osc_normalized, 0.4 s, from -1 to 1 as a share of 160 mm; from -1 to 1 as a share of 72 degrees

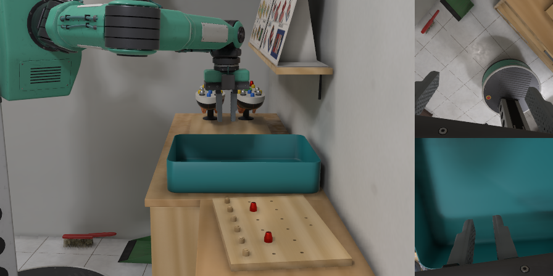R 404 -486 160, 1 0 -100, 88 -48 1, 23. L 551 371 437, 0 0 -100, 0 -100 0, 110. Base. Camera -349 -1545 431, 53 81 -24, 84 -55 0

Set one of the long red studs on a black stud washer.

[-0.296, -0.532, -0.102, 0.003, -0.001, 0.018, 0.58, 0.000, 0.000, 0.000, 0.000, 0.000, 0.000, -1.00, 0.000, 0.000, 0.000]
